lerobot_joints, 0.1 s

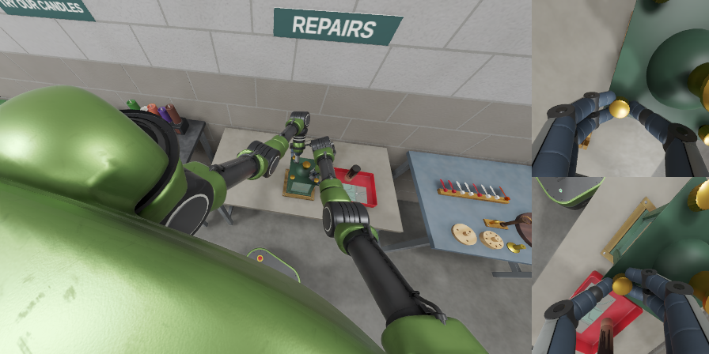R joints -31 42 39 -23 -109 -40, 588 46 201, 4 7 -100, 35 93 8, 14, tips 0 -16 145, 12 15 146, -12 15 146. L joints 2 43 38 20 -110 35, 654 211 201, 7 4 -100, -81 -58 -8, 14, tips 0 17 145, 12 -14 145, -12 -14 146. Torso joints 831. Base. Camera 87 36 1018, 40 26 -88, 54 -84 0
{"right_j1.pos": -31.1, "right_j2.pos": 42.0, "right_j3.pos": 39.2, "right_j4.pos": -22.6, "right_j5.pos": -108.7, "right_j6.pos": -40.2, "right_grip.pos": 11, "right_thumb_x.pos": 0.0, "right_thumb_y.pos": -15.9, "right_thumb_z.pos": 144.5, "right_index_x.pos": 11.5, "right_index_y.pos": 14.5, "right_index_z.pos": 145.7, "right_middle_x.pos": -11.5, "right_middle_y.pos": 15.4, "right_middle_z.pos": 145.5, "left_j1.pos": 2.0, "left_j2.pos": 42.8, "left_j3.pos": 37.7, "left_j4.pos": 20.3, "left_j5.pos": -109.5, "left_j6.pos": 35.3, "left_grip.pos": 11, "left_thumb_x.pos": 0.0, "left_thumb_y.pos": 17.1, "left_thumb_z.pos": 144.9, "left_index_x.pos": 11.5, "left_index_y.pos": -14.4, "left_index_z.pos": 145.4, "left_middle_x.pos": -11.5, "left_middle_y.pos": -13.9, "left_middle_z.pos": 145.7, "t1.pos": 830.9, "forward.pos": 0.0, "left.pos": 0.0, "turn_left.pos": 0.0}

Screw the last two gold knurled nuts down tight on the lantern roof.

{"right_j1.pos": -27.7, "right_j2.pos": 48.6, "right_j3.pos": 26.7, "right_j4.pos": -0.7, "right_j5.pos": -111.1, "right_j6.pos": -1.3, "right_grip.pos": 0, "right_thumb_x.pos": 0.0, "right_thumb_y.pos": -2.7, "right_thumb_z.pos": 139.5, "right_index_x.pos": 11.5, "right_index_y.pos": 6.3, "right_index_z.pos": 142.8, "right_middle_x.pos": -11.5, "right_middle_y.pos": 3.1, "right_middle_z.pos": 140.7, "left_j1.pos": -1.2, "left_j2.pos": 47.6, "left_j3.pos": 28.6, "left_j4.pos": -1.8, "left_j5.pos": -111.6, "left_j6.pos": -3.4, "left_grip.pos": 0, "left_thumb_x.pos": 0.0, "left_thumb_y.pos": 4.5, "left_thumb_z.pos": 140.5, "left_index_x.pos": 11.5, "left_index_y.pos": -4.6, "left_index_z.pos": 141.7, "left_middle_x.pos": -11.5, "left_middle_y.pos": -2.7, "left_middle_z.pos": 141.6, "t1.pos": 830.6, "forward.pos": 0.3, "left.pos": 0.0, "turn_left.pos": 0.0}
